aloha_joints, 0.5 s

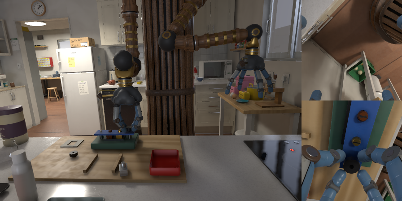R joints -4 0 2 101 0 -101 -141, 537 -224 947, 0 0 -100, -81 59 0, 38, tips 0 -29 179, 28 0 178, 0 29 179, -28 0 178. L joints -64 47 130 132 -35 -96 9, 338 381 1044, 0 0 -100, 0 -100 0, 195, tips 0 110 179, 110 0 179, 0 -110 179, -110 0 179. Torso joints 665. Camera 1289 -91 1231, -97 -4 -22, -3 100 -5
[-1.116, 0.822, 2.263, 2.296, -0.603, -1.671, 0.163, 1.00, 0.000, 0.110, 0.179, 0.110, 0.000, 0.179, 0.000, -0.110, 0.179, -0.110, 0.000, 0.179, -0.067, 0.002, 0.029, 1.755, 0.000, -1.758, -2.469, 0.20, 0.000, -0.029, 0.179, 0.028, 0.000, 0.178, 0.000, 0.029, 0.179, -0.028, 0.000, 0.178, 0.665]

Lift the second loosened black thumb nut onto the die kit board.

[-1.116, 0.822, 2.262, 2.296, -0.603, -1.671, 0.163, 1.00, 0.000, 0.110, 0.179, 0.110, 0.000, 0.179, 0.000, -0.110, 0.179, -0.110, 0.000, 0.179, -0.067, 0.001, 0.031, 1.756, 0.004, -1.757, -1.549, 0.20, 0.000, -0.029, 0.179, 0.029, 0.000, 0.178, 0.000, 0.029, 0.179, -0.029, 0.000, 0.179, 0.665]
